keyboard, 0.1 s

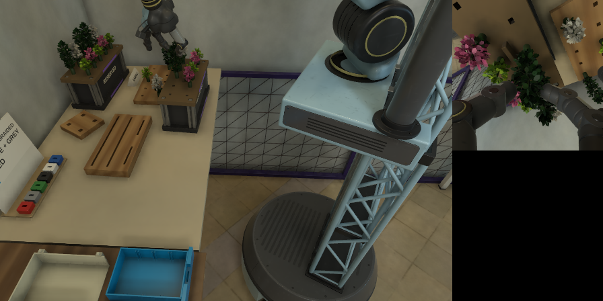R -181 471 977, 17 94 31, -81 -4 59, 29, tips 0 -26 175, 30 94 176, 0 26 178, -30 106 172. Base. Camera 1521, 0 70 71, 100 0 0

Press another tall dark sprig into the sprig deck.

> r5 x15
